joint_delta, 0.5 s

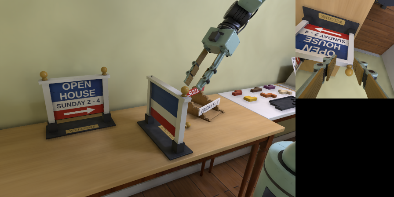R joints 84 3 137 50 55 -130, 287 -377 314, 62 11 -77, -18 98 0, 54. Torso joints 35. Base. Camera 809 239 566, -41 -82 -40, -90 43 4

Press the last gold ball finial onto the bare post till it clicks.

R574623490513437378500 B500500500
